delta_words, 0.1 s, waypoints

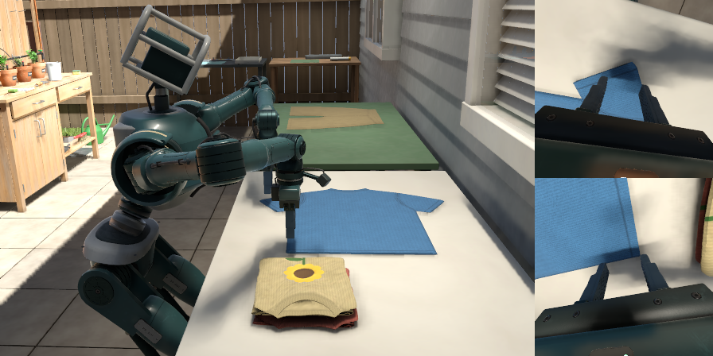R 45 532 1280, 0 100 -1, -9 -1 -100, 51. L -10 536 1624, -1 100 0, 9 0 100, 51. Base. Camera 1387, -1 30 95, 100 3 0

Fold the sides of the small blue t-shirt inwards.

R left 1 down 20 away 4 tipaway 1 L right 3 down 20 near 3 tipnear 1 B500500500
